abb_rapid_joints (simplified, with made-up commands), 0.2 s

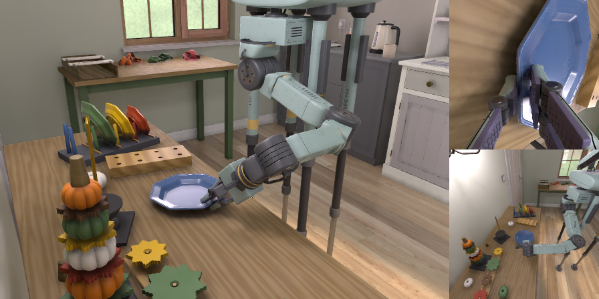R joints -88 74 80 83 61 97 -5, 641 252 28, 8 -71 -70, 7 -69 72, 13. Torso joints 616. Base. Camera 1159 877 499, -61 -69 -38, -75 66 0
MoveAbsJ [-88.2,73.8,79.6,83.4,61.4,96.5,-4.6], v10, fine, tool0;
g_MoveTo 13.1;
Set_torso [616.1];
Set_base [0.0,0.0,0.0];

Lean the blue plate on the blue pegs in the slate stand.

MoveAbsJ [-88.3,74.4,79.4,84.0,61.5,96.5,-5.2], v20, fine, tool0;
g_MoveTo 0.3;
